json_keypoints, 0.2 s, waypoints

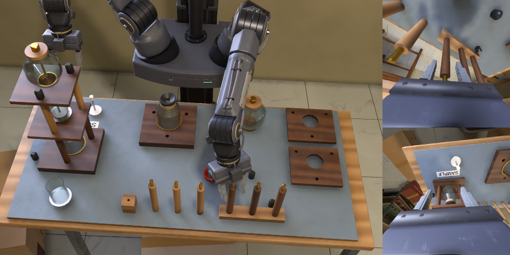R 316 -400 238, 26 0 -96, 0 100 0, 72. L 697 156 152, 30 17 -94, -50 87 0, 48. Base. Camera 1317 86 1280, -60 -5 -80, -7 100 0
{"right": {"points": [283.9, -399.7, 353.6, 315.7, -445.4, 237.8, 315.5, -353.6, 237.9]}, "left": {"points": [661.3, 135.2, 265.0, 680.5, 185.3, 152.4, 714.3, 126.6, 152.5]}, "base": [0.0, 0.0, 0.000]}

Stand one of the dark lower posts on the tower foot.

{"left": {"points": [662.8, 135.3, 262.7, 682.1, 185.4, 150.2, 715.9, 126.7, 150.3]}, "base": [-0.1, -0.1, 0.000]}
